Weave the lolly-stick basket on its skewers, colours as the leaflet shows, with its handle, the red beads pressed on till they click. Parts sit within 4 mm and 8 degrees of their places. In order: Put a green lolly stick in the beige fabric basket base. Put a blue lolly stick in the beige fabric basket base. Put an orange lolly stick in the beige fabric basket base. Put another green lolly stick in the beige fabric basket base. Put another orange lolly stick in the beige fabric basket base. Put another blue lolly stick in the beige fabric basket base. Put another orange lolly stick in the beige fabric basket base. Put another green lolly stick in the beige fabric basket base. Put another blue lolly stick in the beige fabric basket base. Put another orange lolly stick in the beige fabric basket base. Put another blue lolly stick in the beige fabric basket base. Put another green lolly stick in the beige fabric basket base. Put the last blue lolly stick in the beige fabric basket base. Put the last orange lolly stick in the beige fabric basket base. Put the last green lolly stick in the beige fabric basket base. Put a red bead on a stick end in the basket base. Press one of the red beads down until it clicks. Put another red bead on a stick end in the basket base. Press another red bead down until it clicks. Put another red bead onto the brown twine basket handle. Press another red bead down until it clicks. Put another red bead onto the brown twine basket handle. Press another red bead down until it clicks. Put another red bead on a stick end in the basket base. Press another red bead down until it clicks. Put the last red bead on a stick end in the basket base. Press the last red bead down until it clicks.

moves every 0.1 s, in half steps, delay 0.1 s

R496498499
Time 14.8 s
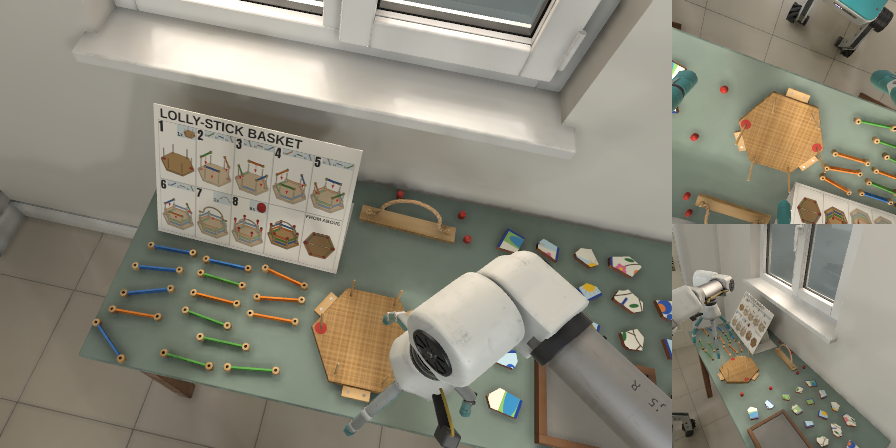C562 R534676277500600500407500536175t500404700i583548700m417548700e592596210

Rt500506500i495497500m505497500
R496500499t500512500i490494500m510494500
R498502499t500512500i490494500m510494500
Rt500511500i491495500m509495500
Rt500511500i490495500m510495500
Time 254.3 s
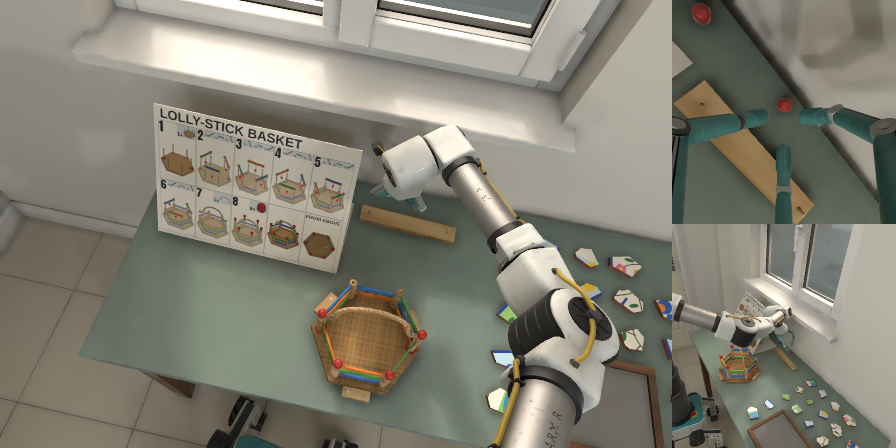C562 R552731395516590541597477511034t500476700i520512700m480511699e573642286

R504532514
hold
hold
hold
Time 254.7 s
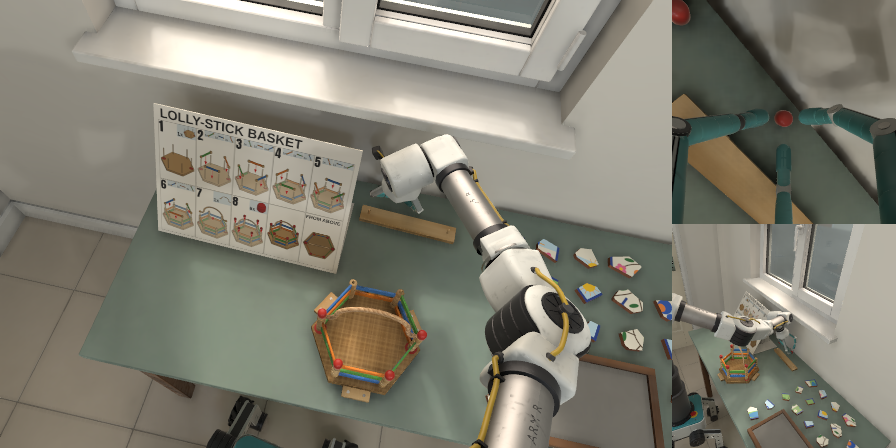C562 R553736398517589542597477510034t500476700i520512700m480511699e570644287

hold
R501512504t500505500i495497500m504498500
R505526510502500501500
R504532512t500505500i495497500m504498500
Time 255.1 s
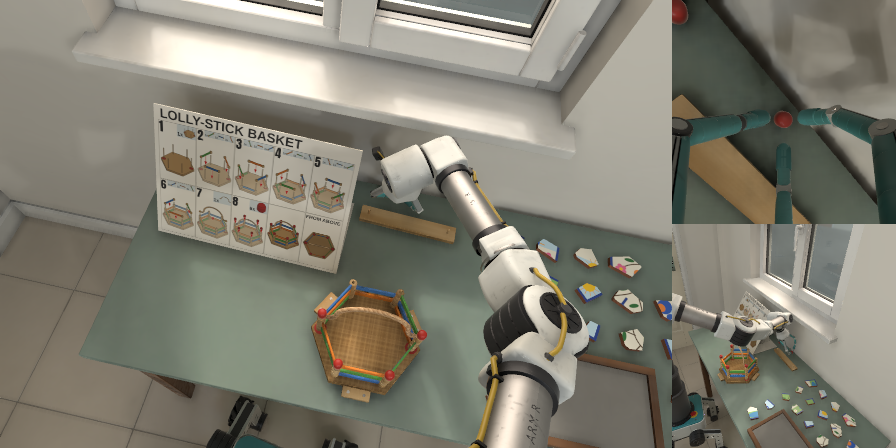C562 R553738398517589542597477510026t500481700i516509700m482510699e569644288

R502526511t500505500i495497500m504498500
Rt500505500i495497500m504498500
R499504504t500505500i495497500m504498500
R500502500t500505500i495497500m504497500
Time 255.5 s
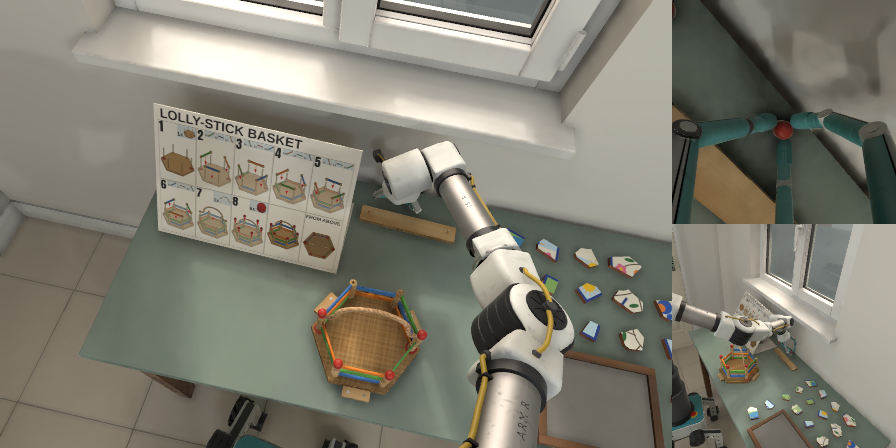C562 R553741400516589543597477510016t500486700i512507700m487508699e567646289

Rt500503499i495497498m504497499
Rt500507497i489494495m510494496
Rt500512495i483491492m515491493
hold
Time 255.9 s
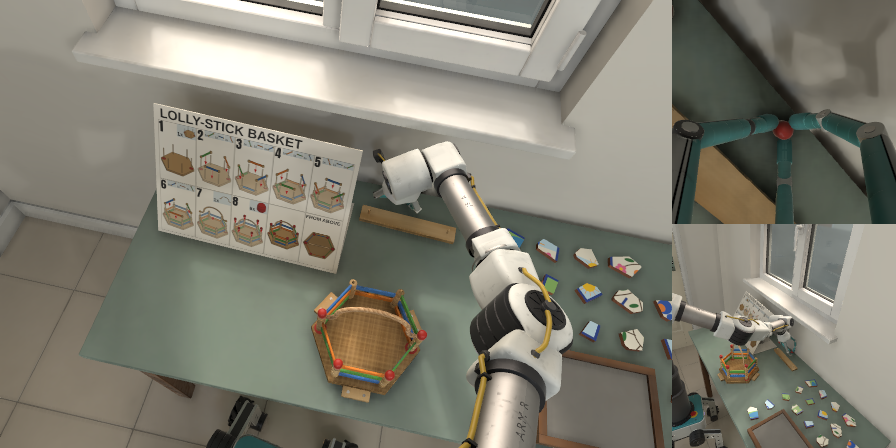C562 R554742400516589543597477510013t500488699i511506700m488508699e566646289

Rt500511496
hold
hold
R495484490
R491466482
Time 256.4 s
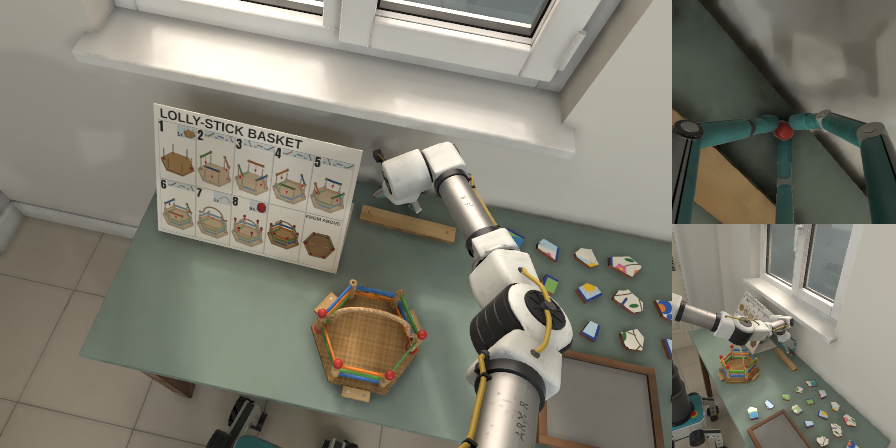C562 R554742400516589543597477510013t500488699i510506699m488508699e567646289

R489440471t500508497i486493494m512492495
R489418458t500506498i489495496m509493497
R493402441
R502390425t500508497i488494495m511494496
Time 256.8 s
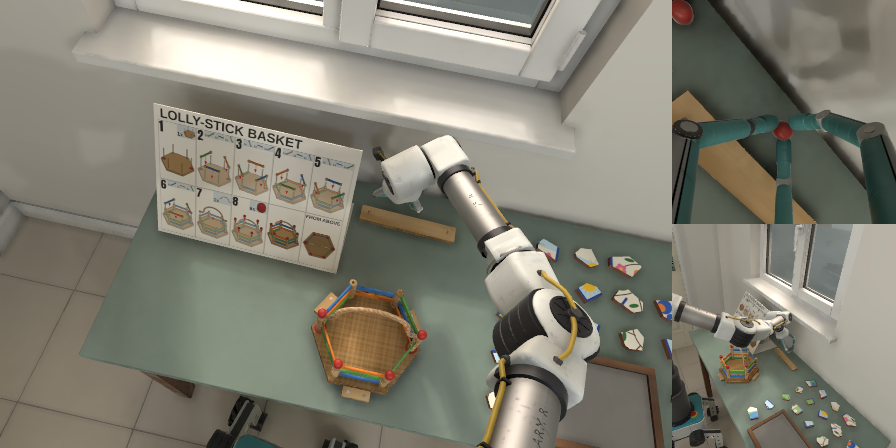C562 R552731394517589543597477510013t500487699i510506699m487507699e576641284

R520392410t500509497i487493495m513493495
R535404402498504499500t500510497i486492494m515492494
R539430416498518499500t500510497i485491494m516491494
R532454437497532501500
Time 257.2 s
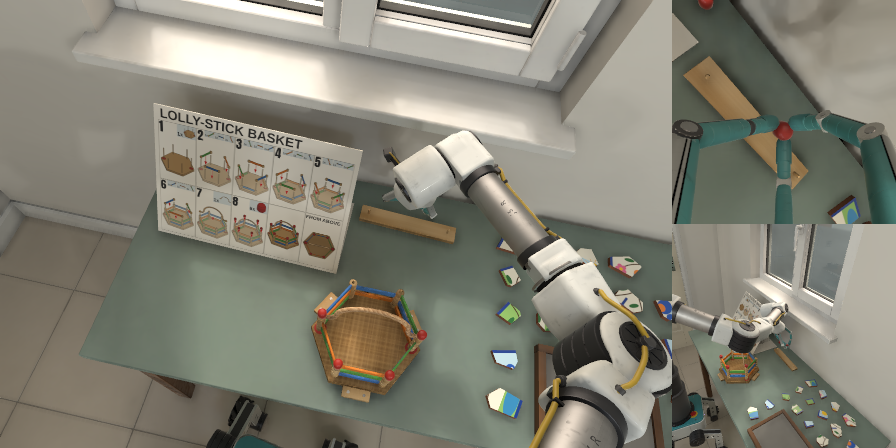C562 R557715380518589543597477508013t500488699i510506699m487507699e590635274

R522472459497544501500m515492494
R519482470498548499500t500509497i487493494m513493495
R517486476498550499500t500507498i489495496m510495496
R517488476498552499500m510494496
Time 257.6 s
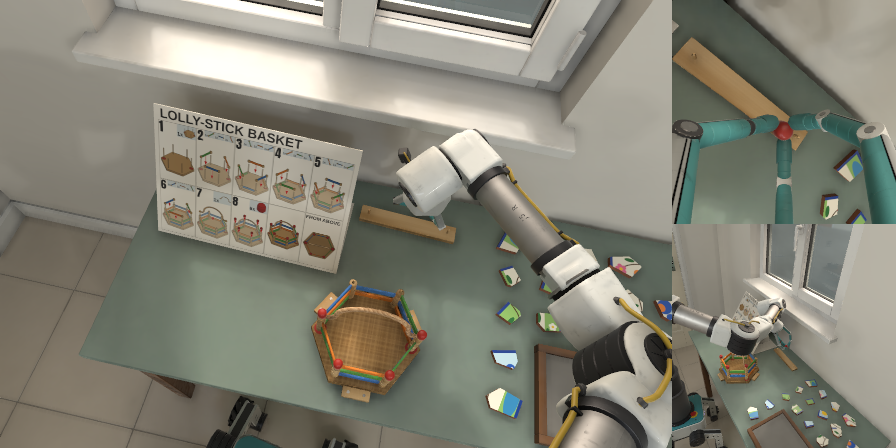C562 R562712374527589537596478484013t500488699i510506699m488507699e591634274

R516490478500552500500
R516492478501552498500m511494496
R518494477501550498500
R518494479499550497500
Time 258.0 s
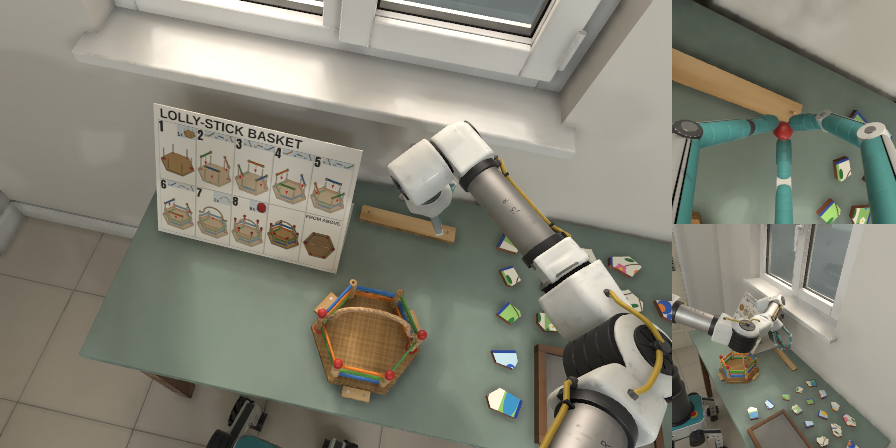C562 R565711370536589528587478457013t500488699i510506699m487507699e588634276

R520494479498550499500
R520494479498552499500e480512514
R520496477500552500500
R518498477501550498500
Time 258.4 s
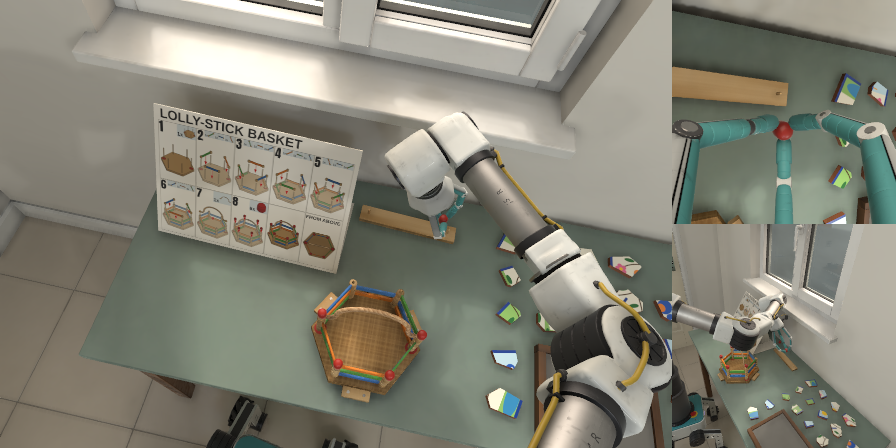C562 R569710366542589516572477434013t500488699i510506699m487507699e586635279

R513496475501550498500
R503498473499550497500e485488520
R494498473498552499500e482488523
R487496470498550499500e483482526
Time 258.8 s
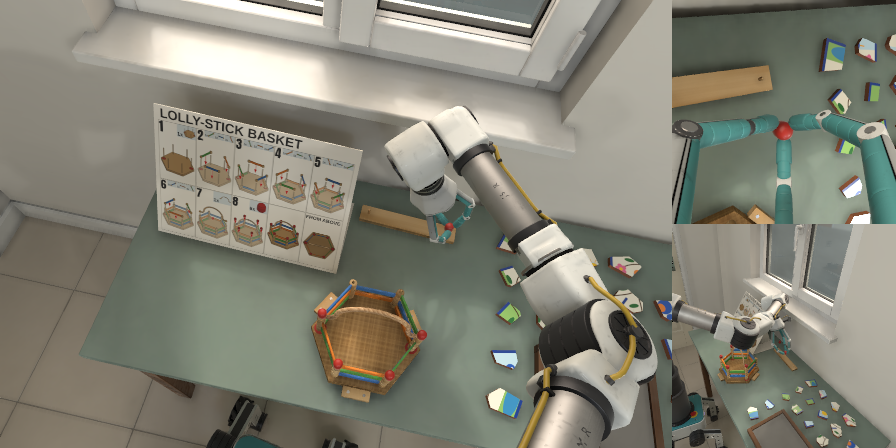C562 R571710361545589503551477417013t500488699i510506699m487507699e583635282

R475496462500548500500e487484519
R462496449500542500500e496482511
R442496428501530498500e506482502
R421496410e516474497
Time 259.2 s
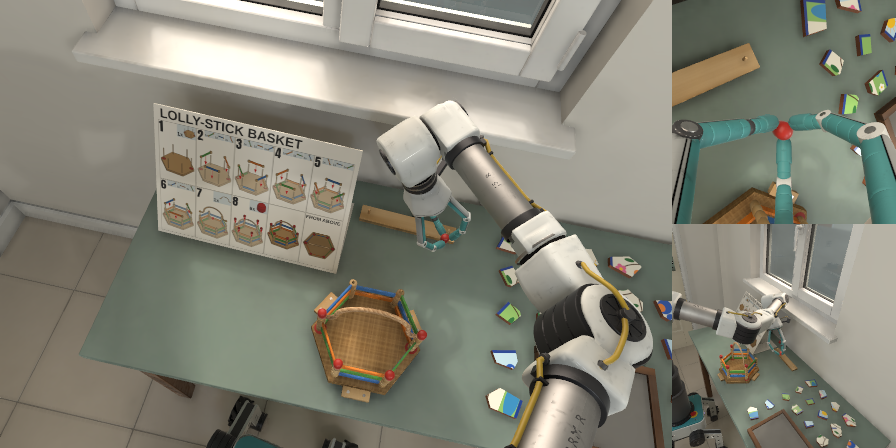C562 R566710353545589493529478407013t500488699i510506699m487507699e582632284

R409498395e517464499
R404498391i489493496m512494496e513452506
R411500400497500501500t500508498i487492495m514493495e504450514
R425504415t500510497i486492494m515492494e497464514
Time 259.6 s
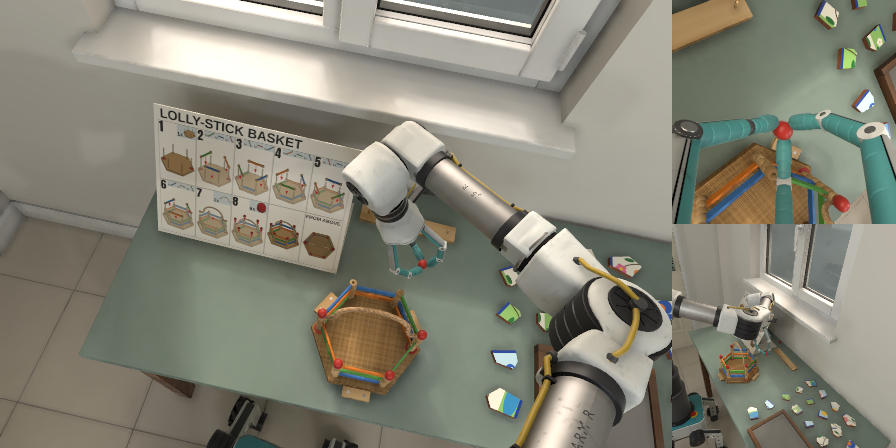C562 R552710337545589492527478406013t500487699i510505699m488507699e584626285

R448512442i484492494m515492494e495484509
R467518466
R483516482t500507498i489495496m510495496
hold
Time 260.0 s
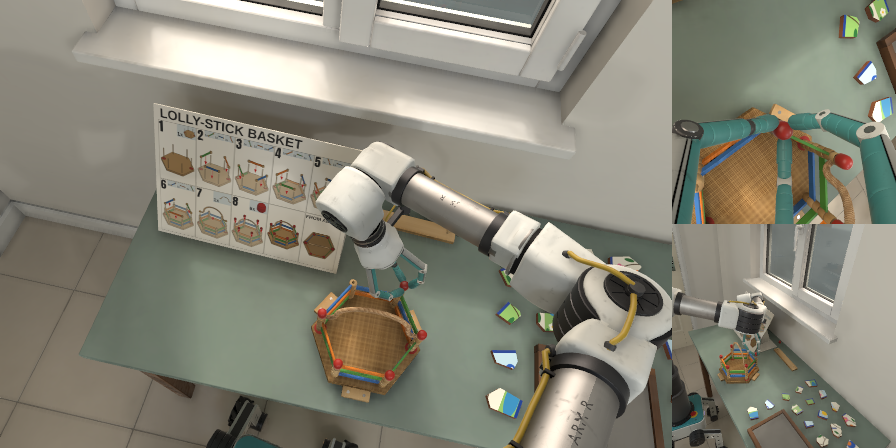C562 R545713329545589491527477406013t500488699i510505699m488507699e583624286

Rm511494496
hold
R498498499
hold
R499500502
R501502504
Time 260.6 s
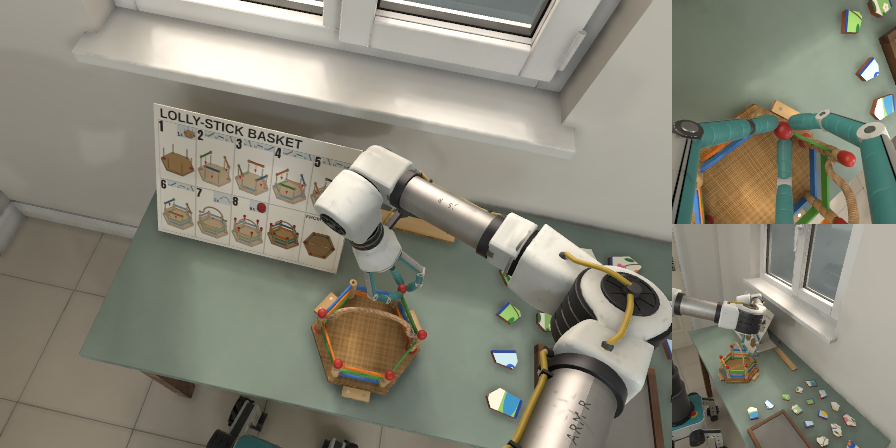C562 R545713329545589491527477406013t500487699i510506699m488508699e583624286

R500506506
R499508504
R499510502
R498510499
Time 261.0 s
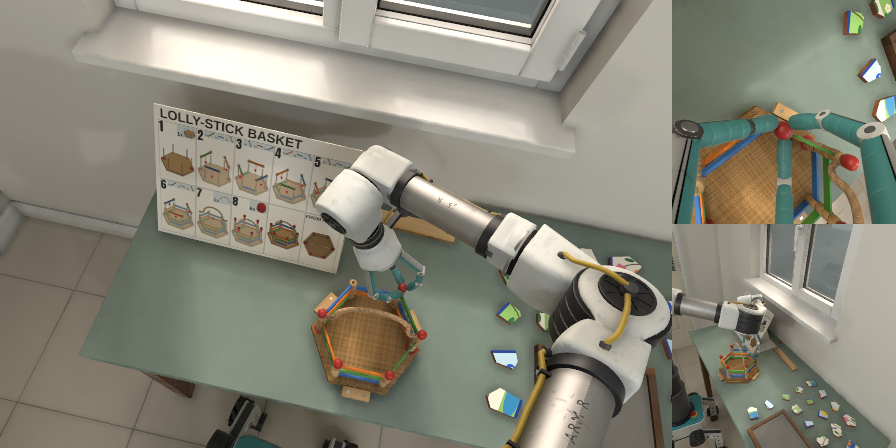C562 R545715330545589491527477407013t500488699i510506699m488508699e582625286

R498510499
Ri488494495m511492496
R497502501
hold
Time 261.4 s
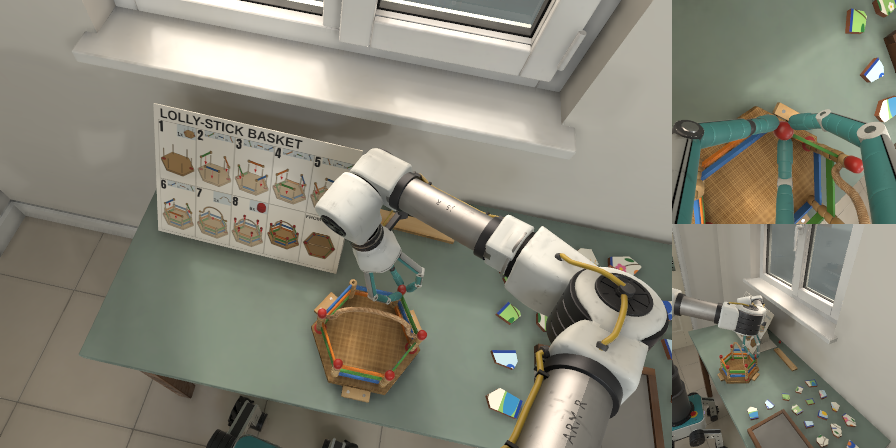C562 R545716330545589491527477407013t500488699i510506699m488508699e582626286

Rt500508497i486493494m514491494
hold
hold
hold
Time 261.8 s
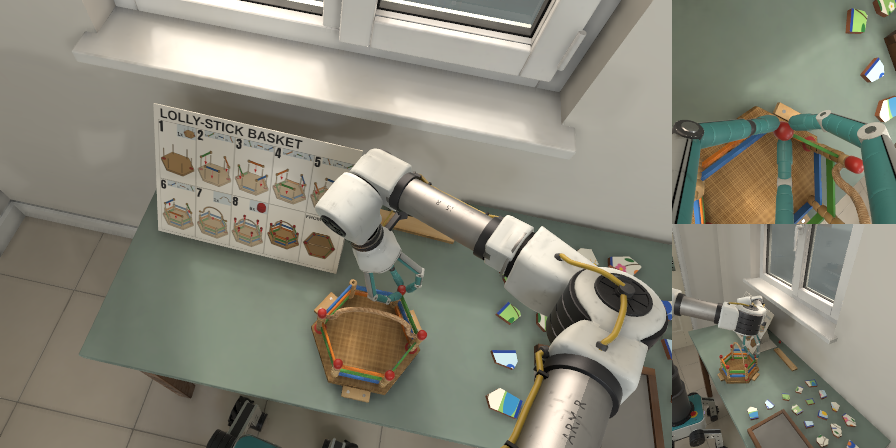C562 R545716330545589491527477407013t500488698i510506699m487508699e582626287

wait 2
Rt500504499i492496497m508495497
R497498501t500501500i499500500m501499500
Rt500499500i501500500m499500500
R497496501t500498500i501500500m499500500
Rt500498500i502500500m499500500
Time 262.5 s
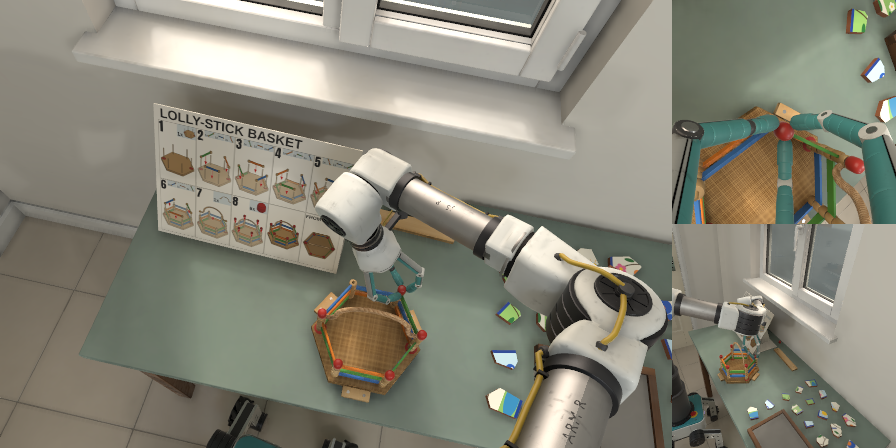C562 R545716330545589491527477407016t500487699i511507700m486509700e582626287

R498494499501500503500t500497500i502501500m498501500
R499490497502500513500t500497500i503502500m497501500
R499488496506500525500
R504488495507500534500t500498500i503502499m500500499
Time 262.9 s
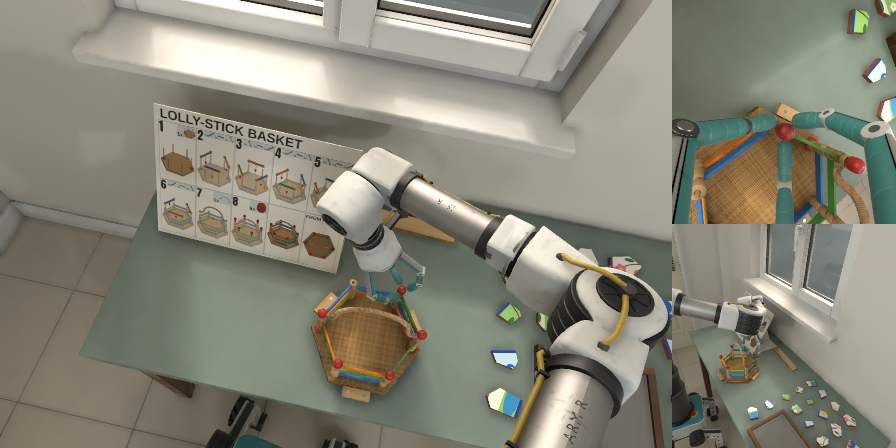C562 R545716330541591491528478406023t500484699i514509700m483511700e585625284

R506490494508500539500t500498501i502501500m501499500
R508490494507500541500t500498500i502501500
R510492495509502541500t500498500
R510492495509502541500
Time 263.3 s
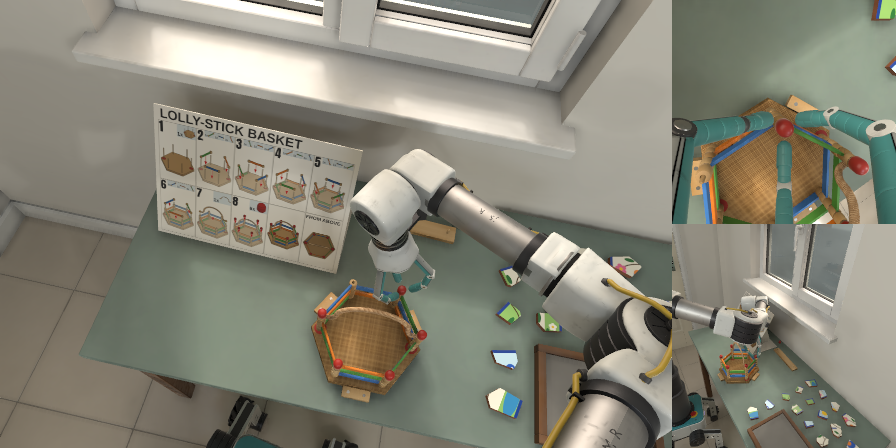C562 R545715330521598495531489406026t500481699i517510699m483510700e595625273

R510494495510502539500
R506494496507500530500
Rm499500500
hold
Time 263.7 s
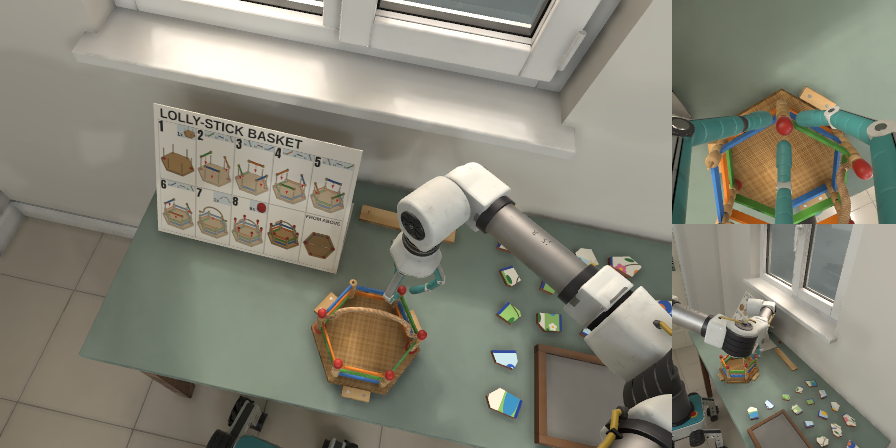C562 R545714329502600500532500405027t500480699i517510699m483510700e601626263

hold
R498498499
hold
hold
hold
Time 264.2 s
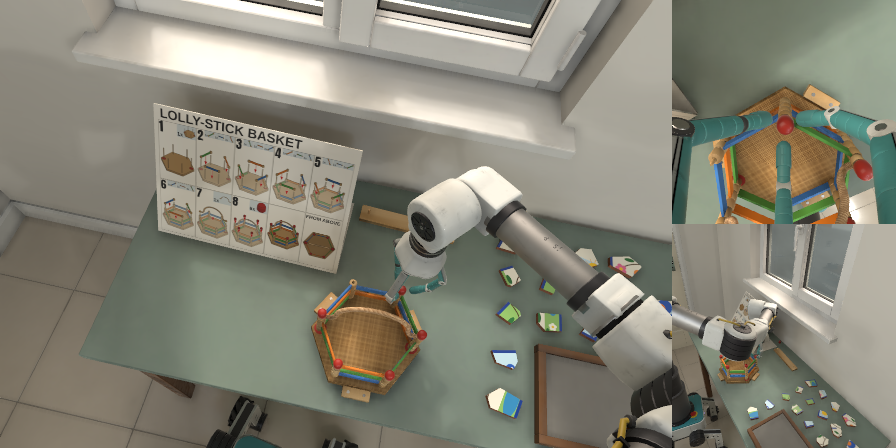C562 R545714329500600500532500405027t500480699i517510699m482510700e602626262

R499498497
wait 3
Rt500502500i498498500m503499500
R498494499t500504500i496497500m505498500
R496490499m505497500
R496488499t500504500i496498500m505497500
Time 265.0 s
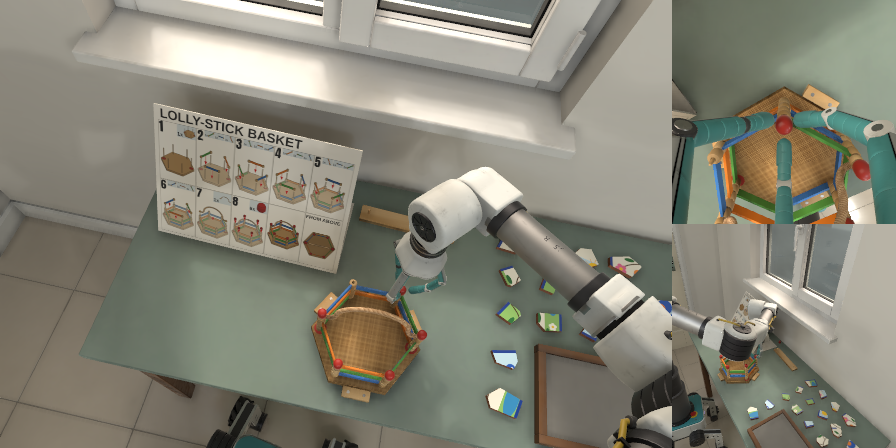C562 R545714329500600500532500405019t500484699i514508699m487508700e602626262

R497488497t500504500i496498500m505497500
R499490497t500504500i496498500m505497500
R498490499t500504500i496498500m505497500
Rt500504500i496498500m505497500
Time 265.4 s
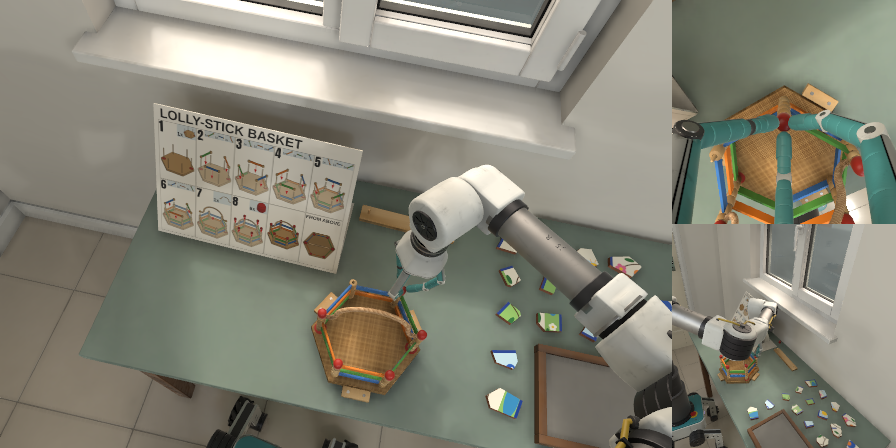C562 R545713329500600500532500405007t500489699i509505699m493504700e602626262

R496494499t500504500i496497500m505497500
R496500499t500504501i496497500
R496506499t500504501i495497500
R498510499t500505500
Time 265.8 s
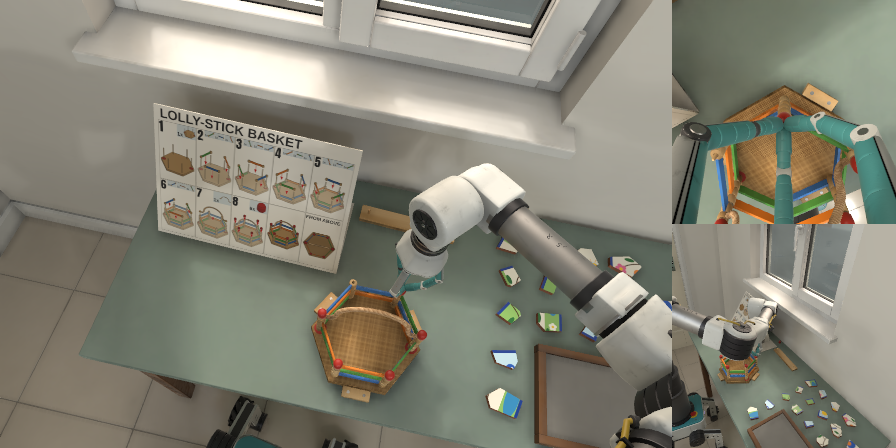C562 R545713329500600500532500405000t500493700i506503700m495503701e602626262

R498512499t500506498i493496497m509495497
R499518497t500505497
R499522497
hold
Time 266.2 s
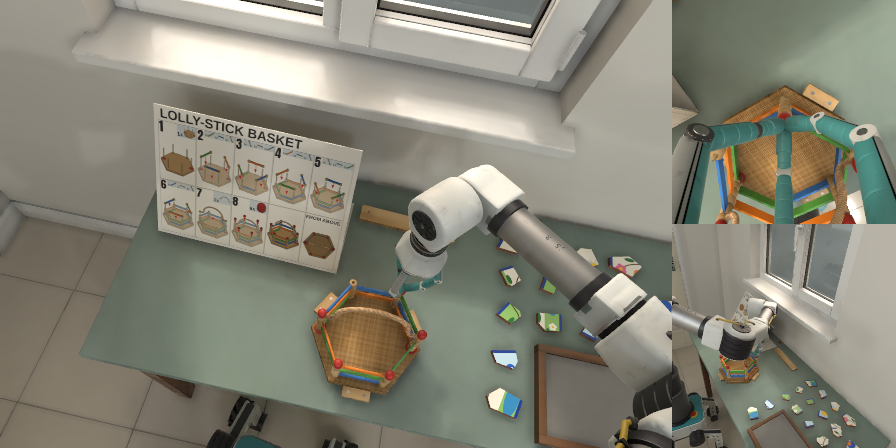C562 R545713329500600500532500405000t500494699i507503700m496502700e602626262

R500520500m508495497
hold
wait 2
R498506499t500503499i493497498m507497498
R497494501t500496500i500501500m499501500
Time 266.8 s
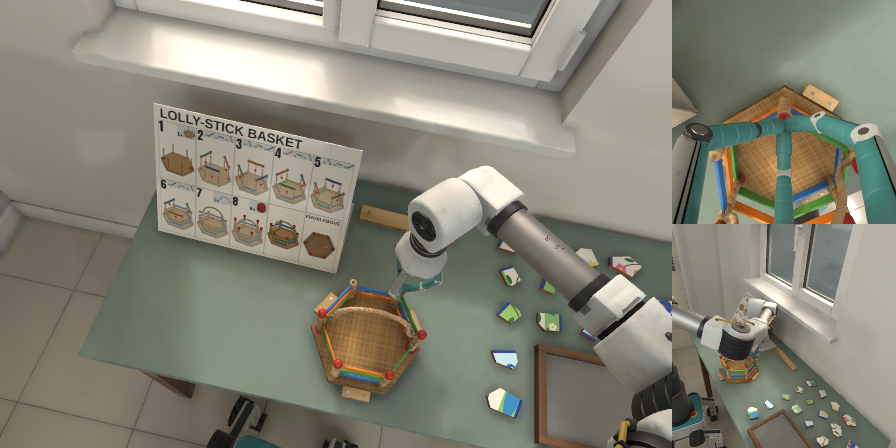C562 R545713329500600500532500405000t500494699i506503699m496502699e602626262

R497478509t500486500i509506500m489507500
R495466520502504501500t500483500i514509500m484510500
R495462532503514503500
R494472542506528506500t500496500m494503500
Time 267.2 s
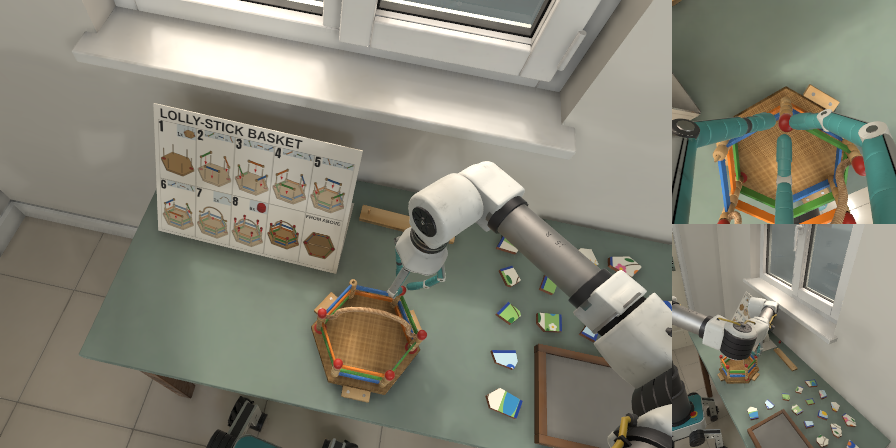C562 R545710331500600501531501405028t500478699i517510699m483510699e601625263

R494484549508538509500
R494492549509544510500
R495494547509546511500
R495496547508548513500
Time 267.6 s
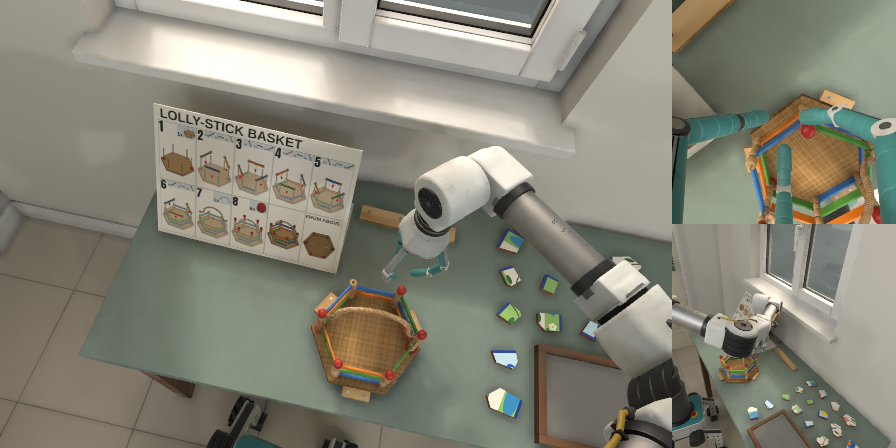C562 R544708339496600505511505401034t500476699i520512699m480512699e600626265

R495498547507550515500
R497500546507550515500
R497498547507548515500
R495500545507548517500
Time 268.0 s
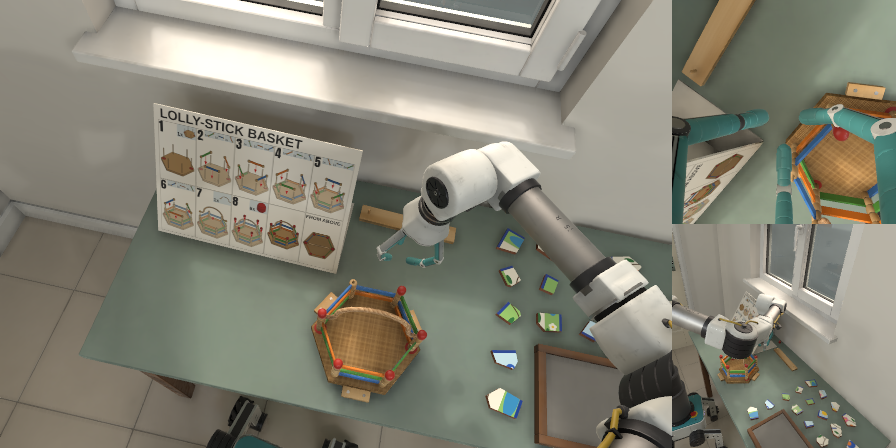C562 R543708347490599511483509402034t500476699i520512699m480512699e599628265

R493500546507548517500
R493502546504548518500
R493502546504548518500
R493504546504548520500
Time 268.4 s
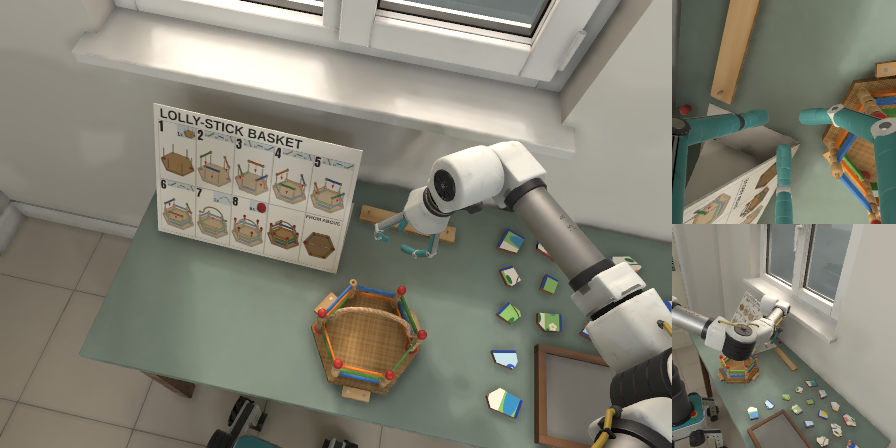C562 R543708355484597517456509410034t500476699i520512699m480512699e598631266

R493506544502546520500e492514504
R493506544501546522500
R493506546501546522500
R489508545500546523500
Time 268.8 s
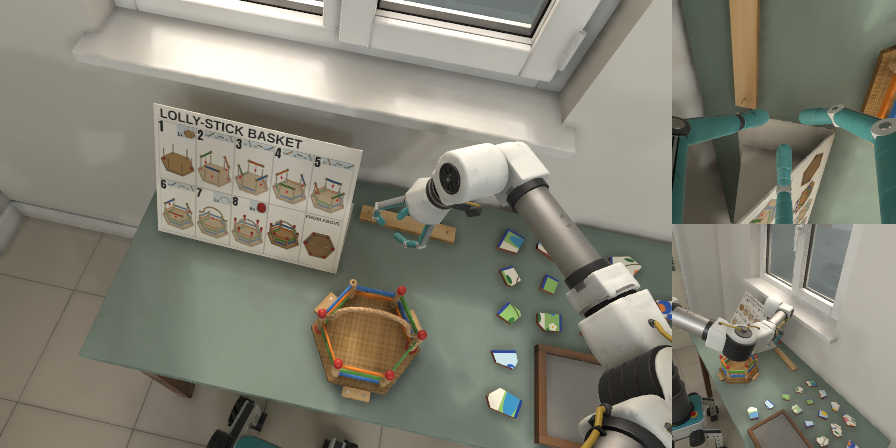C562 R541709363478595523434503425034t500476699i520512699m480512699e596633267

R489508545500546523500
R490510543498546525500
R490510543498544525500
R487514544498544525500
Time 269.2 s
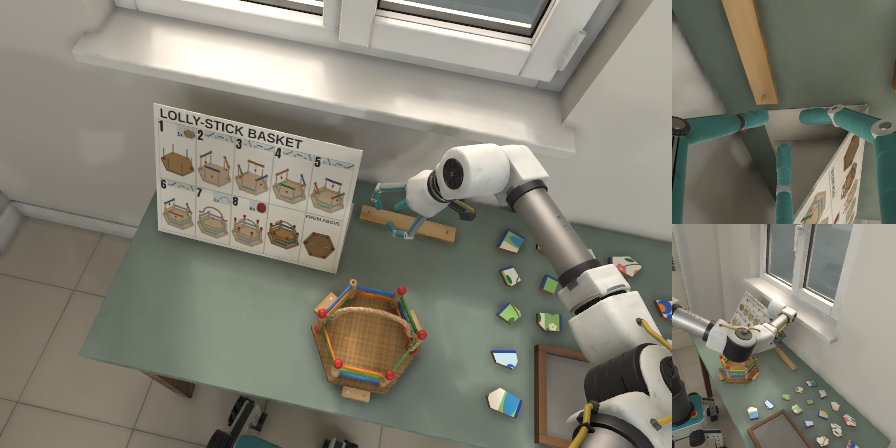C562 R540711371472592529417492444034t500476699i520512699m480512699e594637268

R486516546497544527500
R484522554495542526500
R471538573497532520500
R460552592498520512500
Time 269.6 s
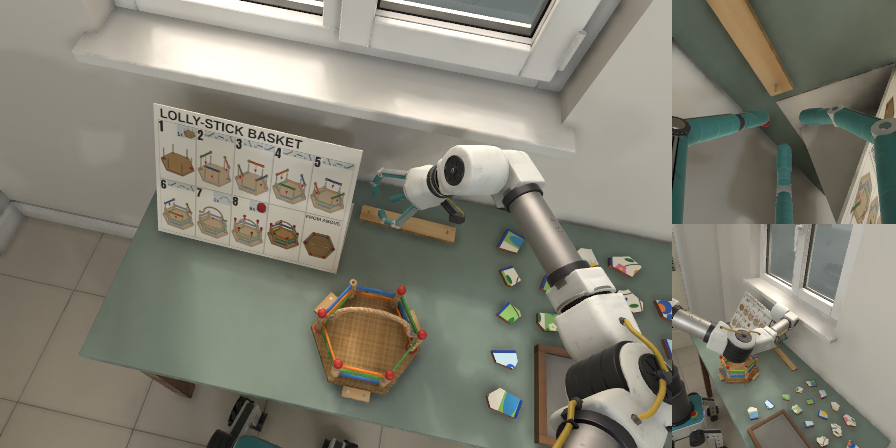C562 R537714379466588534409478465034t500476699i520512699m480512699e589642272

R446572602
R440586596
R439586579
R446580560
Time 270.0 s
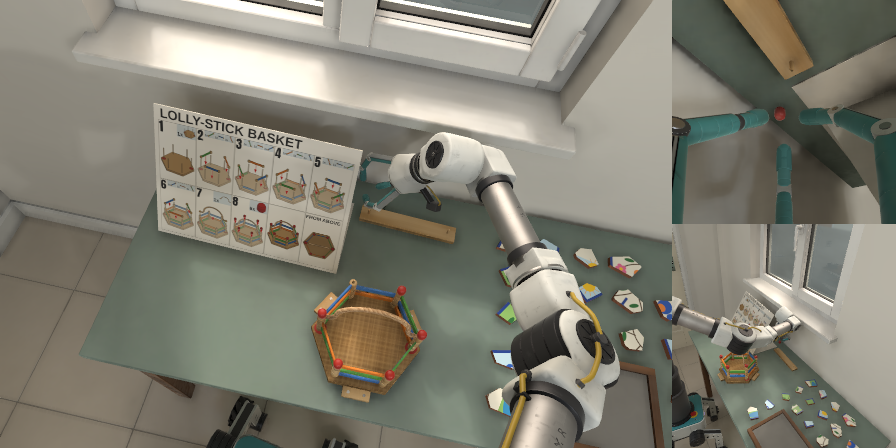C562 R529725395464587535408474471034t500476699i520512699m480512699e571647285

R458562543
R469546528
R482526515
hold
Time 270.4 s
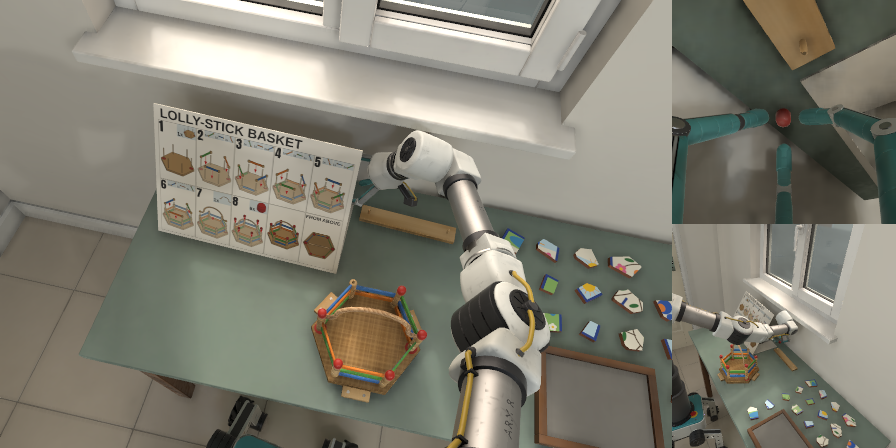C562 R523736403465587535408474471034t500476699i520512699m480512699e558649291

hold
hold
hold
hold
hold
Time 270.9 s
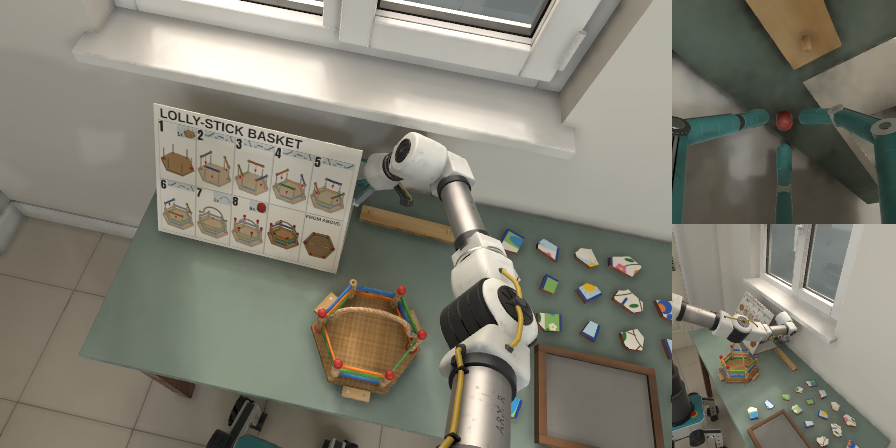C562 R523737403465587535408475471034t500476699i520512699m480512699e558649292

R489510507t500504500i496498500m504498500
R483522513502502501500
R480526514t500504500i496498500m504498500
R484524509t500504500i496497500m504498500
R492514506501500498500t500504500i496497500m504498500
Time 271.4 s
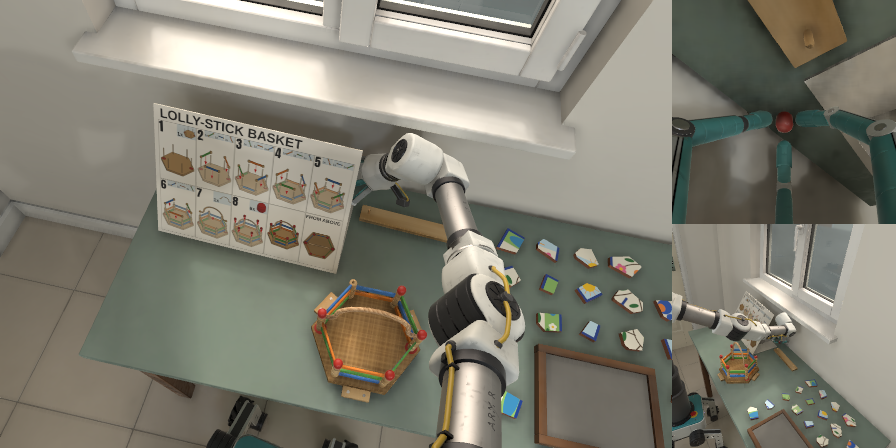C562 R521740405465586536408474472025t500481699i516510699m484509699e551650294

Rt500504500i496497500m504498500
Rt500504500i496498500m504497500
Rt500499500i500500501m504497500
Rt500503499i495497498m505497498
